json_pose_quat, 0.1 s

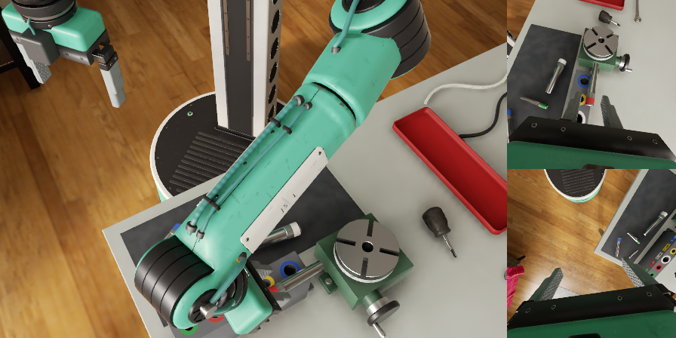R 576 44 292, 0 0 -100, 0 100 0, 110. L 686 373 130, -47 34 -82, 60 80 0, 36. Camera 937 444 785, -53 -21 -82, -37 93 0
{"right": {"position": [0.576, 0.044, 0.292], "rotation": [0.001, 0.000, -1.000, 0.001], "gripper": 0.110}, "left": {"position": [0.686, 0.373, 0.130], "rotation": [0.288, -0.299, -0.905, -0.094], "gripper": 0.036}}

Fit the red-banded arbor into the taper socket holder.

{"right": {"position": [0.577, 0.045, 0.292]}, "left": {"position": [0.686, 0.373, 0.115], "rotation": [0.289, -0.299, -0.905, -0.093], "gripper": 0.033}}
